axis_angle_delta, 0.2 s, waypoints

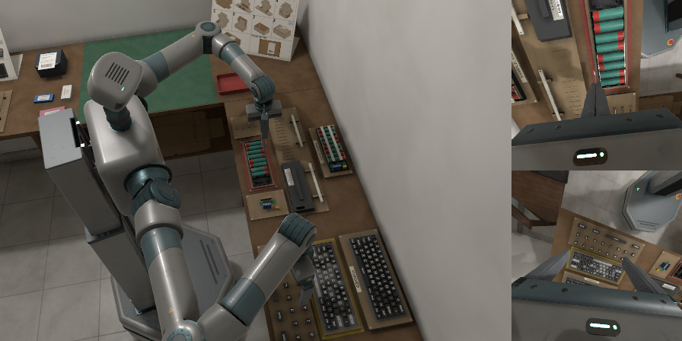R 356 -531 1049, 0 0 -100, 0 100 0, 128. L 543 131 866, 0 3 -100, -98 20 0, 0. Base. Camera 120 -959 2191, 20 57 -80, 93 -37 -4

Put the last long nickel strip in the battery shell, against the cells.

right position: 0.0 0.0 0.0; rotation: -0.38 -0.92 0.05 0.1
left position: -2.0 -6.5 -0.1; rotation: 0.95 -0.31 -0.09 0.5
base: 0.0 0.0 0.0
